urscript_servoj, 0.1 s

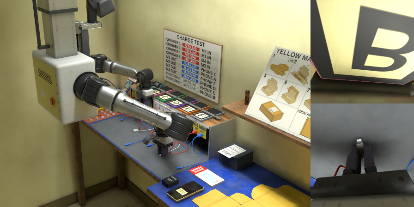R joints 63 55 -99 120 -120 72 -117, 379 -247 836, 0 0 -100, -13 99 0, 11. L joints 74 28 -87 100 -104 88 73, 499 82 951, -1 0 -100, 1 -100 0, 23. Torso joints 378. Camera -680 -1661 1854, 54 75 -39, 81 -58 0
servoj([1.1063, 0.9651, -1.7255, 2.0862, -2.0863, 1.2551, -2.0502]) # right
rq_move(226) # right
servoj([1.2906, 0.4881, -1.5149, 1.7527, -1.8211, 1.5422, 1.2695]) # left
rq_move(193) # left
set_torso([0.378])

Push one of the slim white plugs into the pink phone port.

rq_move(255) # right
servoj([1.3067, 0.4908, -1.5036, 1.7630, -1.8037, 1.5594, 1.2736]) # left
